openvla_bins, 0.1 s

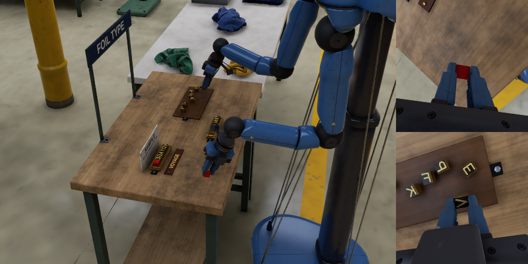R 39 -230 2280, -30 72 63, 35 -53 77, 21. L 38 138 1721, -37 69 62, 92 17 36, 21. Base. Camera 1171, -2 -82 -57

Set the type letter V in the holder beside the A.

130 136 111 127 147 141 33 128 128 128 128 128 128 0 128 128 128
